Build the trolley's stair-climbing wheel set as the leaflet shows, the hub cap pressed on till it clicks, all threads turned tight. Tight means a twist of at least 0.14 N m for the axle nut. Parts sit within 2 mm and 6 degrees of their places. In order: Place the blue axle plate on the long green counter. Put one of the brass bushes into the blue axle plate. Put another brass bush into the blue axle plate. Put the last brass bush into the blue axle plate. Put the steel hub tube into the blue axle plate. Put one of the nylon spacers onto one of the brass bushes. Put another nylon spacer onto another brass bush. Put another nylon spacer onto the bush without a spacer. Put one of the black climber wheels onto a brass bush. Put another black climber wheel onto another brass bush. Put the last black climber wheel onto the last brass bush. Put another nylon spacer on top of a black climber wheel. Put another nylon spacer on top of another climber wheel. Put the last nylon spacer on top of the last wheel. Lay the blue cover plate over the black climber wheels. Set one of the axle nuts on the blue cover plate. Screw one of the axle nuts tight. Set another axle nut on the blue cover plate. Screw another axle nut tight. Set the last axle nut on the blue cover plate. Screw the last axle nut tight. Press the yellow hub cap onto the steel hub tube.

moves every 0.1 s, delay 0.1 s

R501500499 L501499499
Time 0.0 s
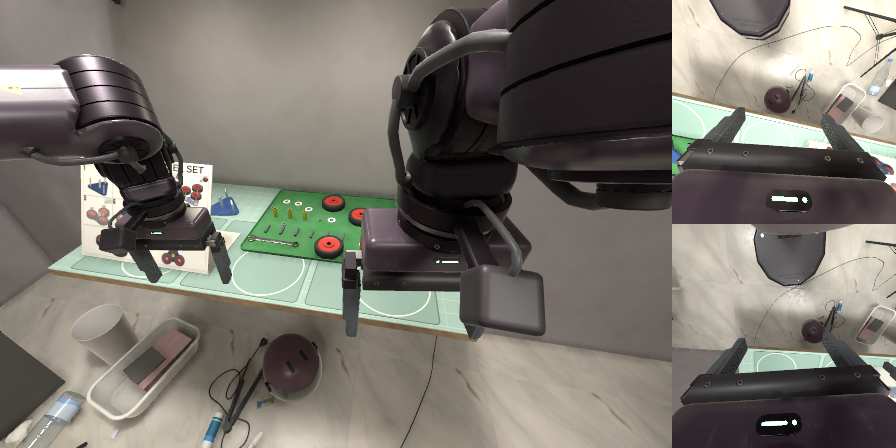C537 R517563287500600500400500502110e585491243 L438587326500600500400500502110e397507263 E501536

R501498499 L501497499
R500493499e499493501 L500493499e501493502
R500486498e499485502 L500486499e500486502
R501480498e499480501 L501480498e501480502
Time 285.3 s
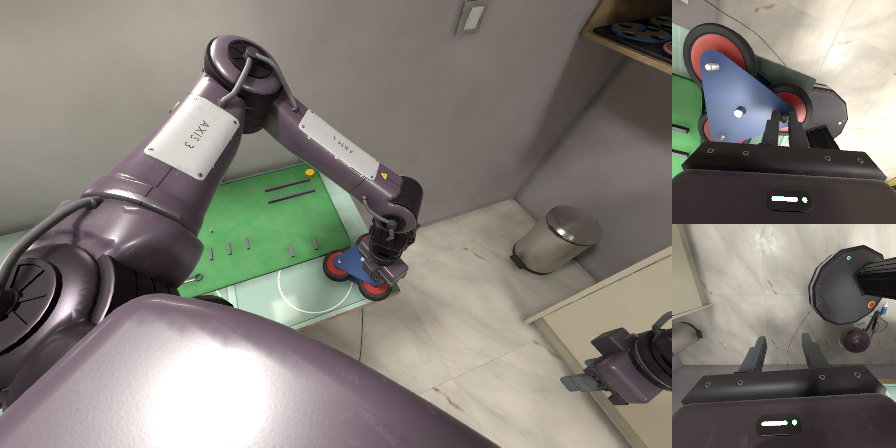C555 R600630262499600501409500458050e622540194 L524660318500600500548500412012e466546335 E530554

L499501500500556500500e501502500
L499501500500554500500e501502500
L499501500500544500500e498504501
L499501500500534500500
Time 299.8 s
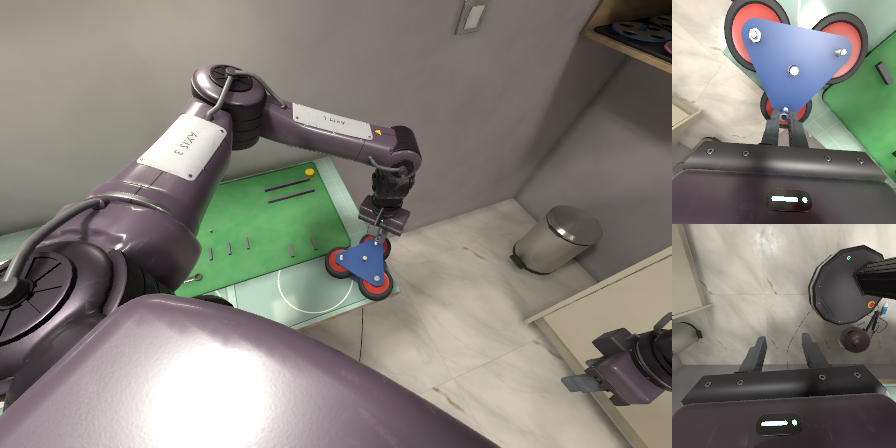C555 R600629261499600500409500458050e622540194 L527654345500600500413500550012e460554336 E530554

hold
hold
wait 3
L498502500
L498504501
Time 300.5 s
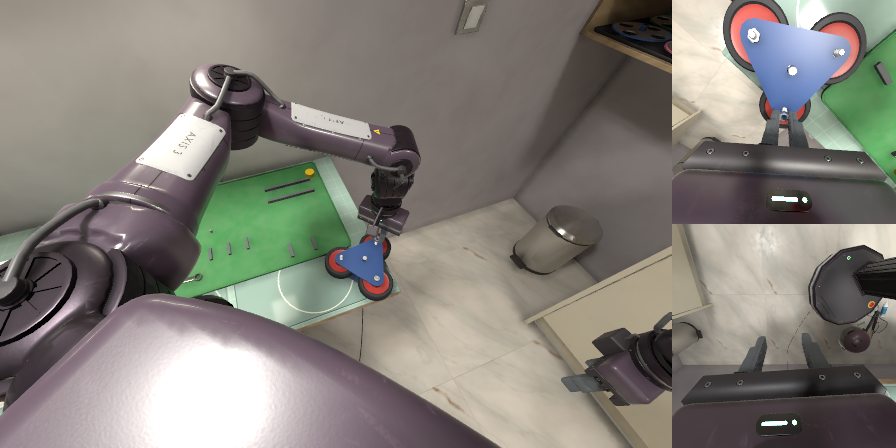C555 R600629261499600500409500458050e622540194 L526654345500600500413500550012e459554336 E530554

L498505501
L498504500
L498504499
L499504499
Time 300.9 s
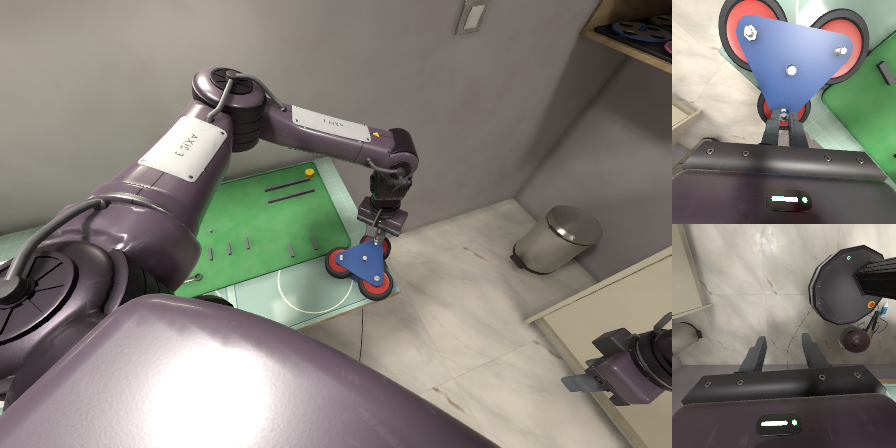C555 R600629261499600500409500458050e622540194 L526656345500600500413500550012e459555336 E530554

L499503500
hold
hold
hold
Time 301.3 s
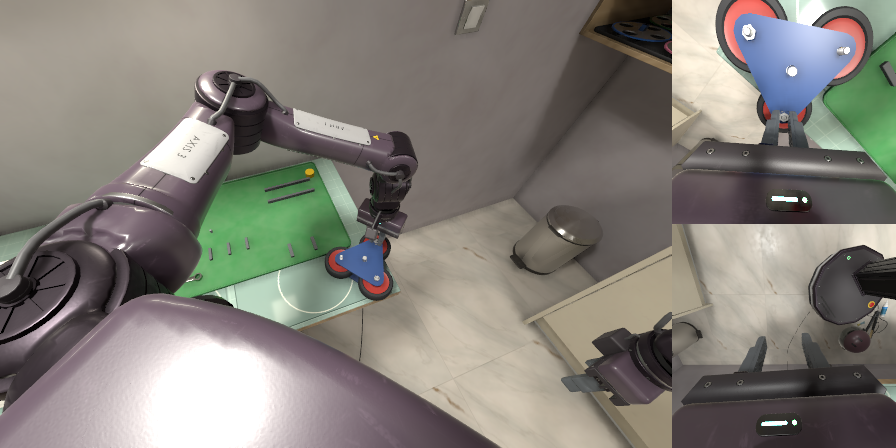C555 R600629261499600500409500458050e622540194 L526657345500600500413500550012e460556336 E530554

L499500499
L499502499500503500500
L499502499500524500500
L499502499500546500500e508489499
L499502499500555500500
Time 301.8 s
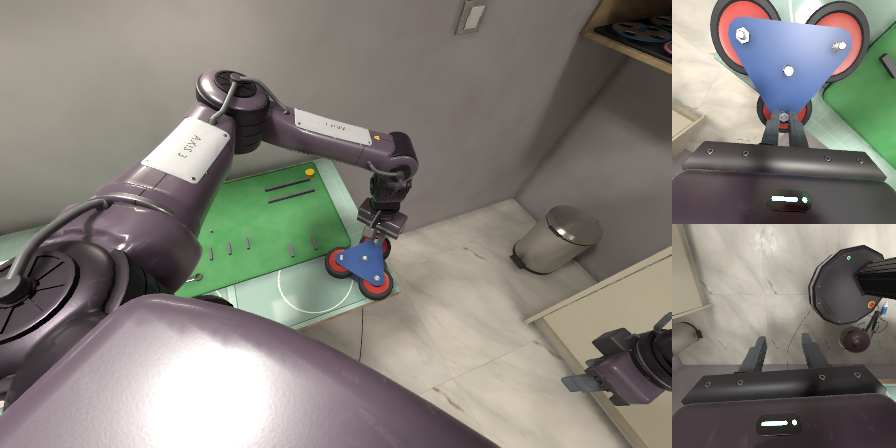C555 R600629261499600501409500458050e622540194 L526657346500600500422500563012e460555336 E530554

L499502499500557500500e509488499
L499502499500557500500
L498502499500557500500e510485498
L498502499500557500500
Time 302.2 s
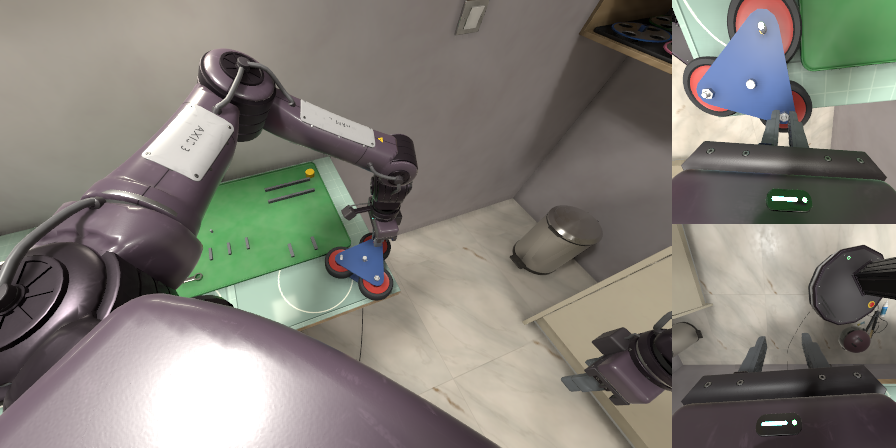C555 R600630262499600501409500458050e622540194 L526658346500600500496500600012e463549336 E530554

L498502499500557500500e505495499
L498502499500557500500e501503500
L498502499500557500500e501504500
L498502500500557500500e501501500
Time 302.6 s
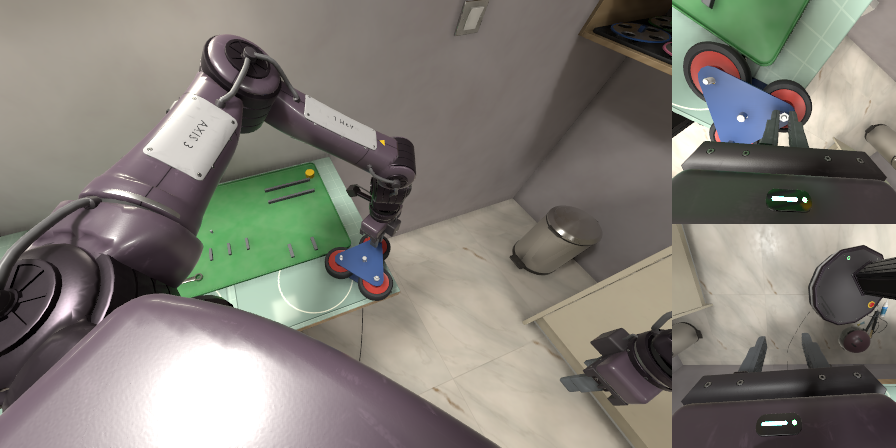C555 R600630262499600500409500458050e622540194 L526658345500600500574500567012e465546335 E530554

L498502500500557500500e501501500
L498502500500557500500e502503500
L498502500500557500500e502502500
L498502500500557500500e501501500
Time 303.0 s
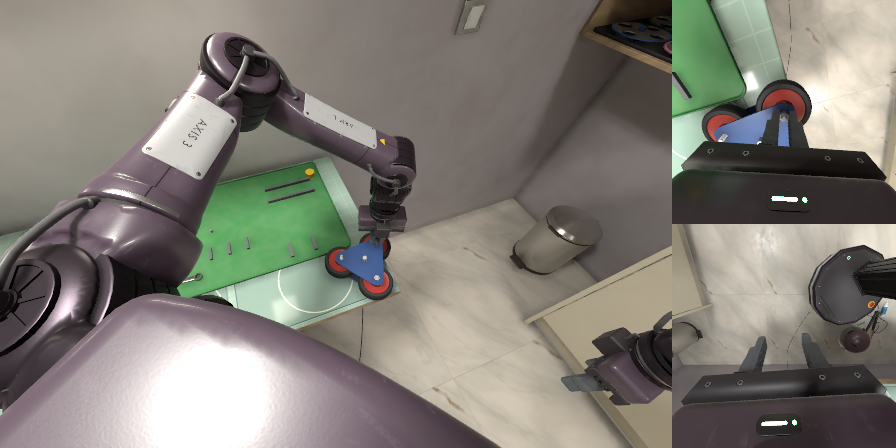C555 R600630262499600501409500458050e622540194 L526658345500600500599500486012e465545335 E530554

L498502500500557500500e501503500
L498502500500556500500e501502500
L499502500500556500500e502502500
L499502500500557500500e502503500
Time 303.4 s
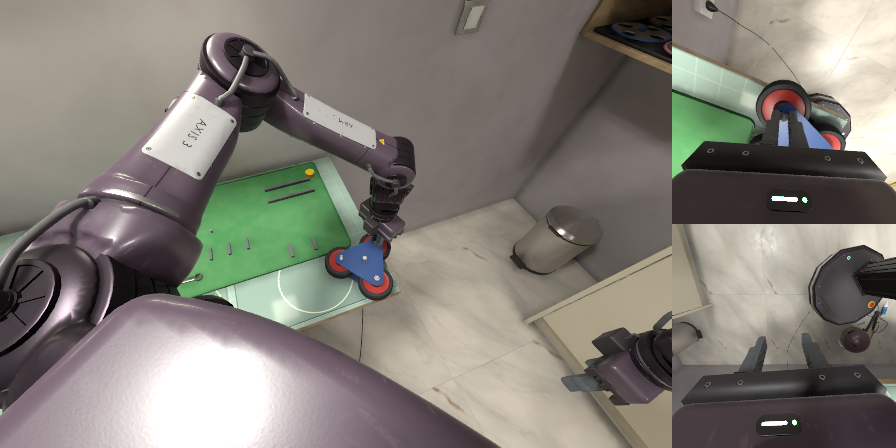C555 R600629262499600501409500458050e622540194 L526658345500600500553500415012e465545335 E530554

L499502500500557500500e502504500
L499502500500557500500e502503500
L499502500500557500500e501501500
L499502500500557500500e501502500
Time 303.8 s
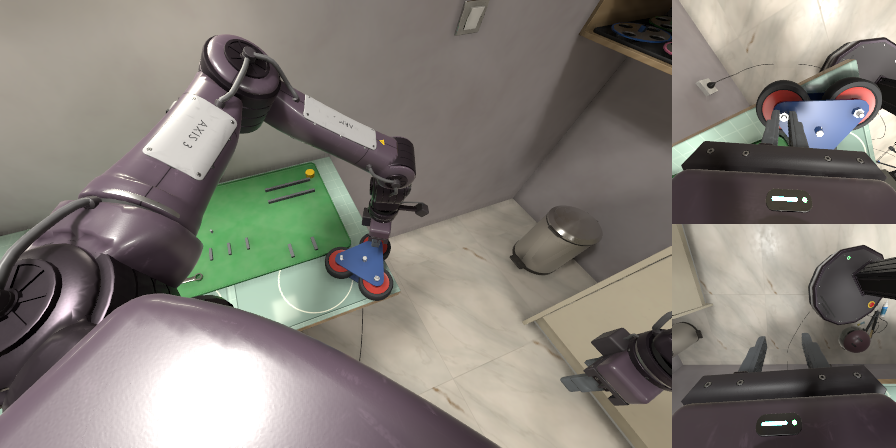C555 R600630262499600500409500458050e622540194 L526658346500600500470500405012e465546335 E530554

L499502500500553500510
L499502500499533500509
hold
L499502499500502500500
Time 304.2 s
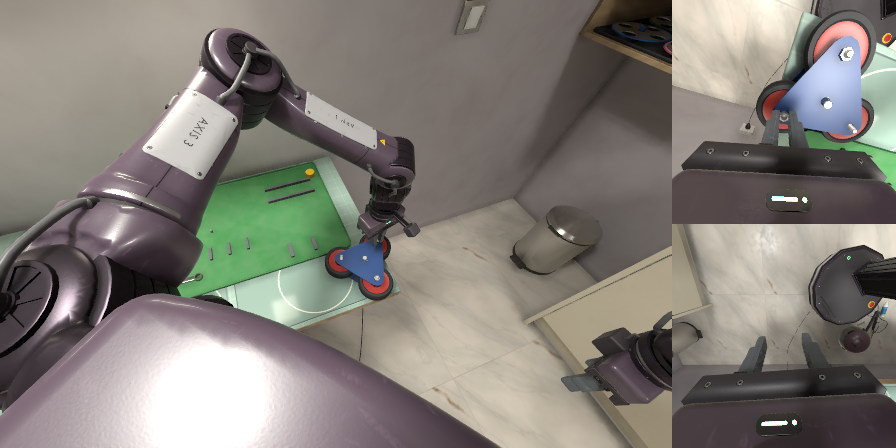C555 R600629262499600501409500458050e622540194 L526658346500600500415500448012e466544335 E530554

hold
hold
L498499499500495499500
L498499499500475499500
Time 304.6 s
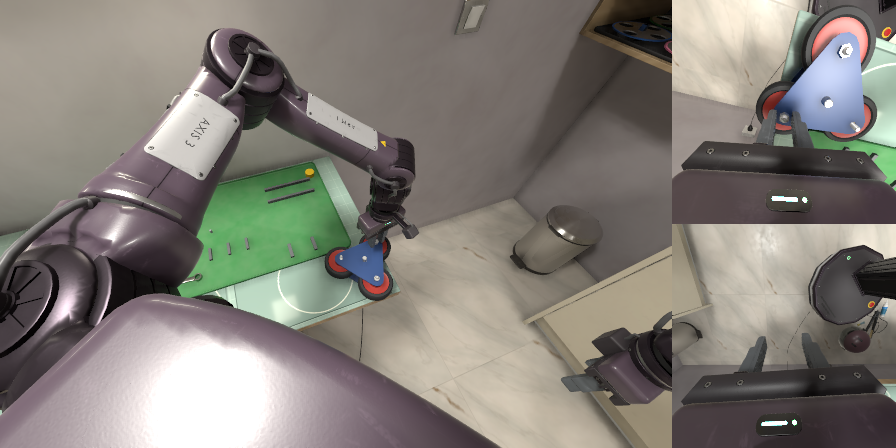C555 R600630261499600500409500458050e621539194 L526658345499600500414499450021e466544334 E530554

L499500499500455500500
L499500500500446500500
L499499500500444500500
L499499499500443500500
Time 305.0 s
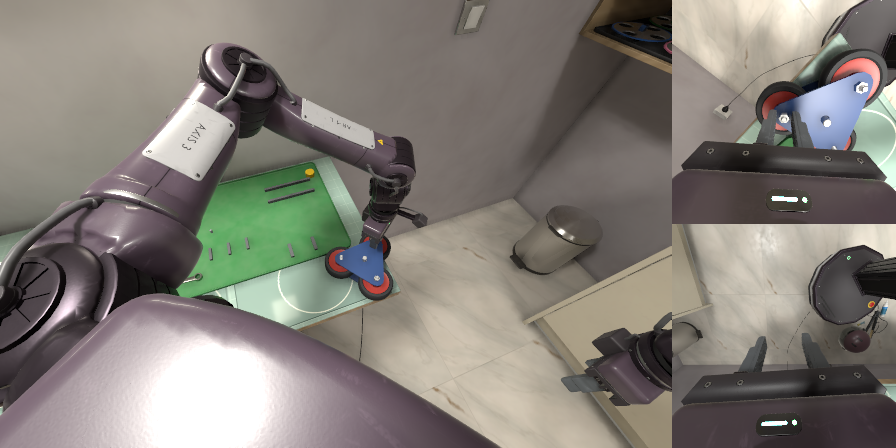C555 R600629261499600501409500458050e622540194 L526658345500600500456500410021e463549335 E530554

L498500499500443500500
L499500499500444500500
L499500500500444500500
L499500499500444500500
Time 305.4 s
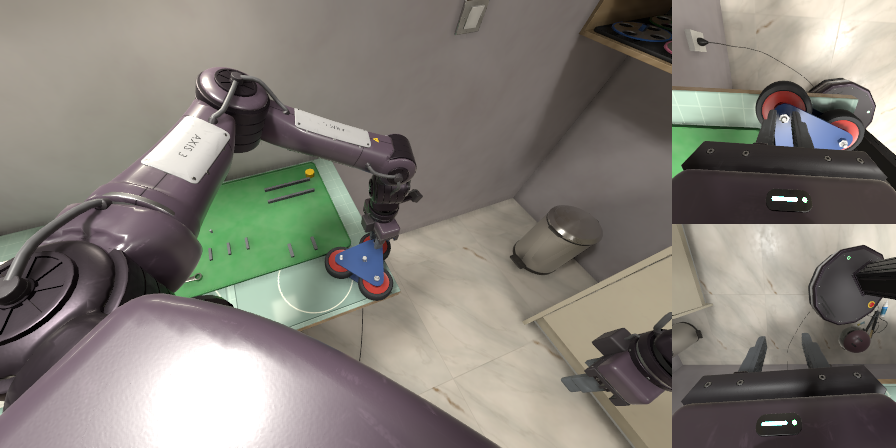C555 R600629261499600500409500458050e622540194 L526658345500600500541500409021e460556336 E530554

L499499499500444500500
L499499500500443500500
L499500500500443500500e501509499
L499500499500444500500
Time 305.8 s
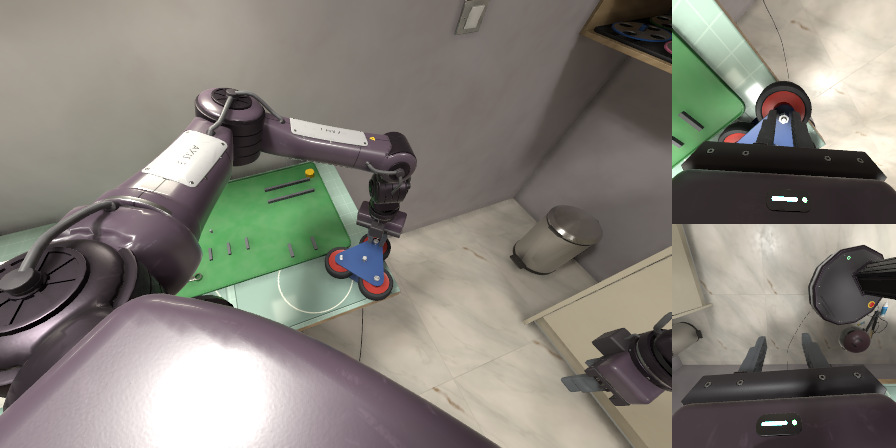C555 R600630261499600500409500458050e622540194 L526658345500600500596500472021e458562335 E530554

L499499499500444500500
L498499499500444500500e502504499
L498500499500444500500e504499500
L499499499500444500500e504499500
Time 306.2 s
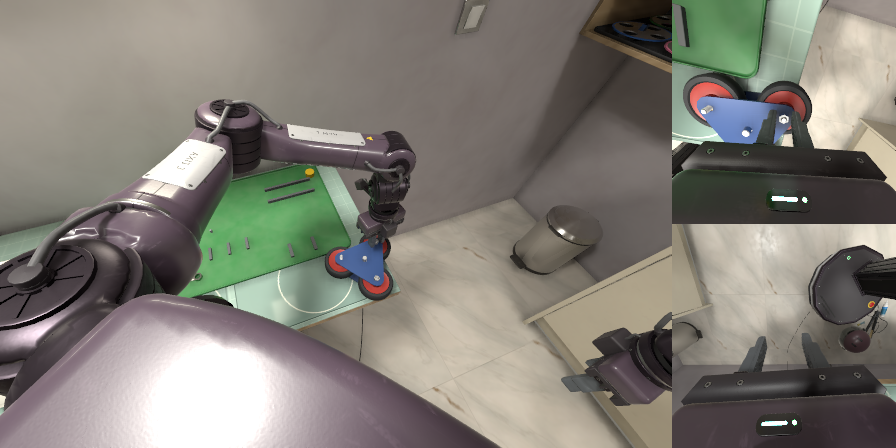C555 R600630261499600500409500458050e622540194 L526659345500600500583500556021e457565335 E530554

L499500499500444500500e504500500
L500499500500443500500e504499500
L499499499500443500500
L499499499500444500500e502503499
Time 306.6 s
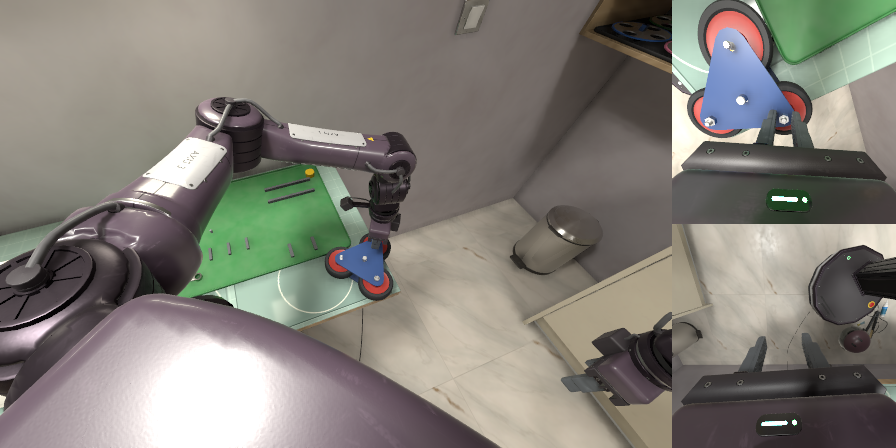C555 R600629261499600500409500458050e622540194 L526658345500600500510500599021e457564335 E530554

L498500499500444500500e501502499
L499499500500443500500e503498500
L498500500500447500479
L499499500500468499500
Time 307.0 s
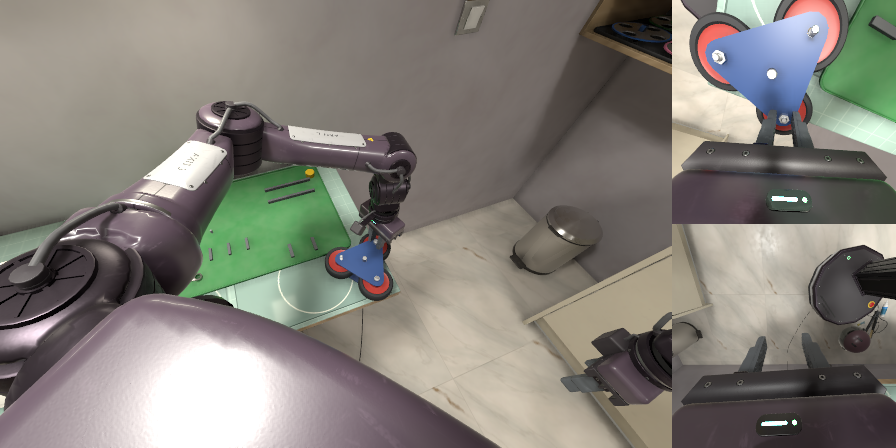C555 R600630261499600500409500458050e622540194 L526659345499600500431500572021e457565335 E530554

L499500499500490500500
L499499499500499500500
hold
hold
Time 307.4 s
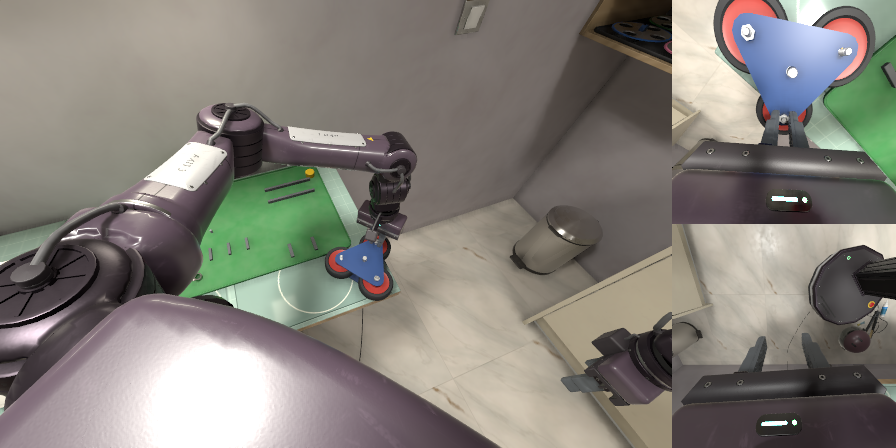C555 R600630261499600500409500458050e622540194 L526659345500600500413500549012e457566335 E530554

L499499499500504500500
L499499499500524500500e504492501
L499499499500546500500
L499499499500555500500
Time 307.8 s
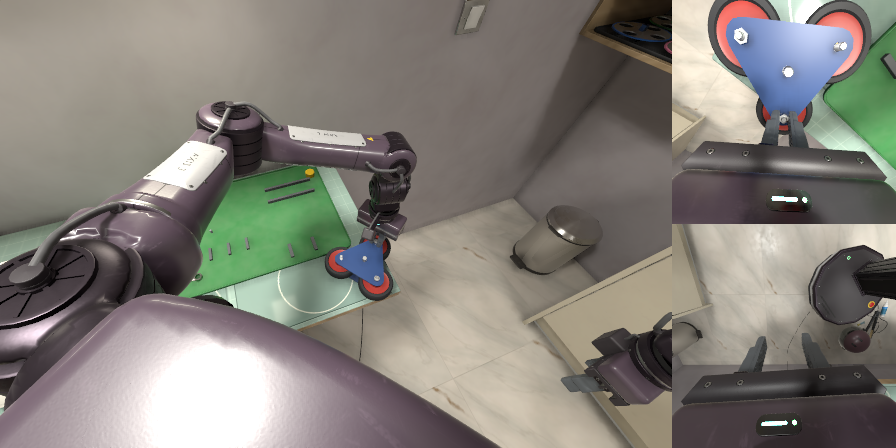C555 R600630261499600500409500458050e622540194 L526659345500600500422500563012e457565335 E530554

L499499499500556500500
L499499499500556500500e507487501
L499499500500556500500
L499499500500556500500
